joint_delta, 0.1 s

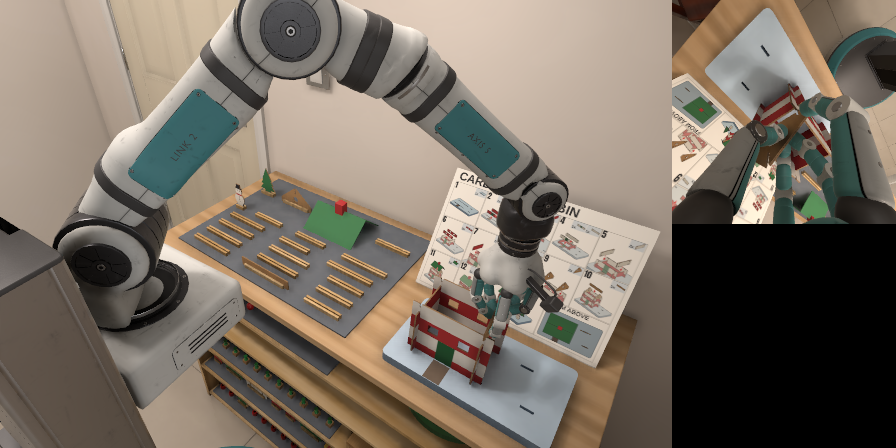R joints 49 37 94 0 49 -135, 438 -438 995, 1 0 -100, 9 100 0, 1, tips 0 -6 145, 41 -13 147, 6 8 145, -6 8 145, -41 -13 147. Torso joints 760. Base. Camera -161 -499 1577, 67 45 -59, 55 -84 -1

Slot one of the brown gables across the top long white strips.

R502503496507506489499t500512493i500500500m493491493r505493496l500500500 B500500500
